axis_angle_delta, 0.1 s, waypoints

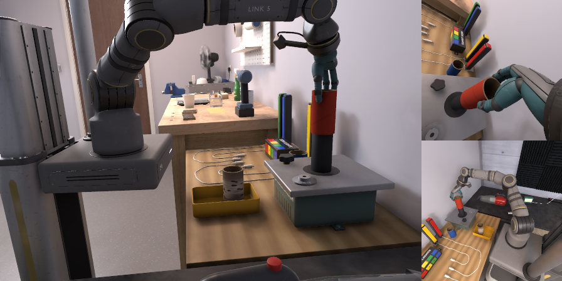R 576 -61 285, 0 0 -100, 61 79 0, 47, tips 13 10 105, 18 69 105, 3 69 105. Base. Camera 334 -767 365, -4 97 -24, 100 2 -5

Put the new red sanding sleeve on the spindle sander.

position: 0.0 0.0 -4.0; rotation: -0.24 -0.03 0.97 0.2; gripper: 3.2; thumb: 0.1 1.6 -0.2; index: 0.0 -1.1 -0.1; middle: 0.0 -0.7 -0.1
base: 0.0 -0.1 0.0
